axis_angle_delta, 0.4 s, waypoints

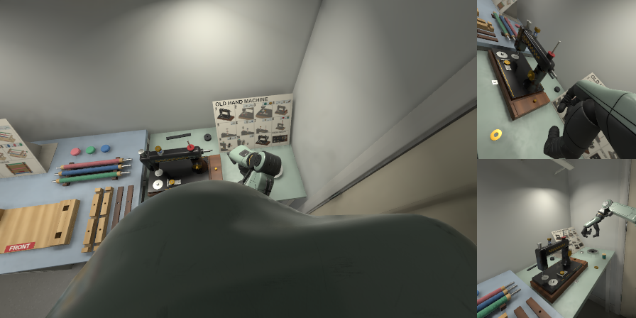R 426 -156 212, 3 -1 -100, 96 28 3, 20, tips 22 29 128, 23 84 130, 8 53 89, -13 49 79. Base. Camera 89 -23 982, 43 -17 -88, -36 -93 0

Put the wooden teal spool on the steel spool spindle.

position: -8.5 -8.2 -11.2; rotation: 0.27 0.59 -0.76 2.8; gripper: 2.0; thumb: 0.0 0.0 0.0; index: 0.0 -0.1 0.0; middle: 0.0 0.0 0.0; ring: 0.0 0.0 0.0
